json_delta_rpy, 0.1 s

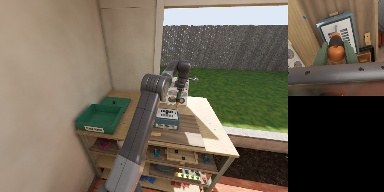R 445 -584 1144, 0 0 -100, -69 72 1, 31. Camera -88 -41 1577, 77 -37 -52, -43 -90 0

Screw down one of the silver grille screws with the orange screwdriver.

{"arm": {"position": {"x": -0.5, "y": 0.0, "z": -0.1}, "rotation": {"roll": 0.1, "pitch": 0.1, "yaw": -11.4}, "grip": 0.19}}
